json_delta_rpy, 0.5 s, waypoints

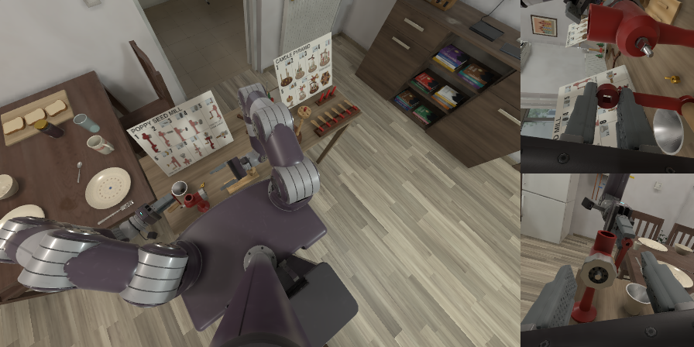R 294 -15 200, -1 100 -1, 89 1 46, 70. L 343 194 179, 23 -95 -19, -2 18 -98, 24. Base. Camera -11 -30 911, 30 -20 -93, -56 -83 0

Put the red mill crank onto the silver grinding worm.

{"right": {"position": {"x": 0.1, "y": 0.3, "z": -0.1}, "rotation": {"roll": 0.1, "pitch": 0.0, "yaw": 0.0}}, "left": {"position": {"x": -55.8, "y": 24.6, "z": -25.4}, "rotation": {"roll": -11.7, "pitch": -0.6, "yaw": -13.5}, "grip": 0.00}, "base": {"forward": 0.1, "left": 0.0, "turn_left": 0.0}}
